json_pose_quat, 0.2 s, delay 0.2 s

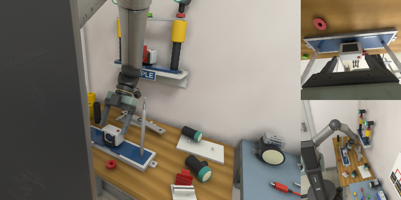R 106 -368 84, 0 50 -87, -100 1 0, 88. Base. Camera -215 -5 394, 41 -83 -38, -88 -47 7
{"arm": {"position": [0.106, -0.368, 0.084], "rotation": [0.181, -0.680, 0.687, 0.181], "gripper": 0.088}, "base": [0.000, 0.000, 0.000]}

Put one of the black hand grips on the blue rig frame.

{"arm": {"position": [0.105, -0.372, 0.110], "rotation": [0.183, -0.680, 0.687, 0.182]}}
